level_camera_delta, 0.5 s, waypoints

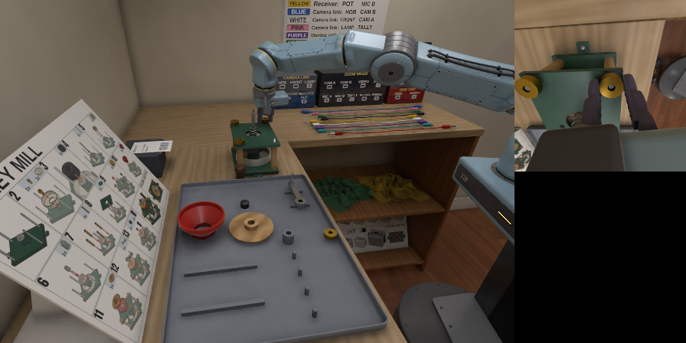R 16 334 913, -7 97 21, 95 0 31, 25. Camera 451, 0 50 86, 100 0 0

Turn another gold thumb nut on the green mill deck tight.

R500499500500498500511
